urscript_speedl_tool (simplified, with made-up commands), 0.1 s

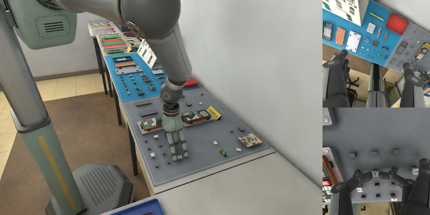R 38 544 558, 1 100 1, 35 0 -94, 11, tips 0 -17 129, 23 98 133, 0 12 131, -23 100 132. L -58 128 1158, 0 100 0, 65 0 -76, 126, tips 0 76 145, 23 -74 147, 0 -74 147, -23 -74 147. Base. Camera 557, 0 56 83, 100 0 0

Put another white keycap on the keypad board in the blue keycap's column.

right: speedl(in_tool([0.000, 0.000, 0.000, 0.00, 0.00, 0.00]), a=5)
right: rq_move(255)
right: set_thumb([0.000, 0.000, 0.000])
right: set_index([0.000, 0.000, 0.000])
right: set_middle([0.000, 0.000, 0.000])
right: set_ring([0.000, 0.000, 0.000])
left: speedl(in_tool([0.000, 0.000, 0.000, 0.00, 0.00, 0.00]), a=5)
left: rq_move(0)
left: set_thumb([0.000, 0.000, 0.000])
left: set_index([0.000, 0.000, 0.000])
left: set_middle([0.000, 0.000, 0.000])
left: set_ring([0.000, 0.000, 0.000])
set_base([0.000, 0.000, 0.00])
